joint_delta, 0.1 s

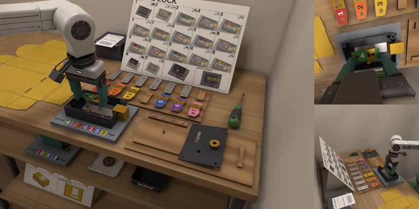R joints -91 57 112 114 -48 -81 -35, 646 115 924, 10 2 -99, 8 -100 -1, 73. Torso joints 609. Base. Camera 155 -299 1368, 74 31 -60, 41 -91 4

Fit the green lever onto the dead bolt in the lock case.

R500498503496502504502490
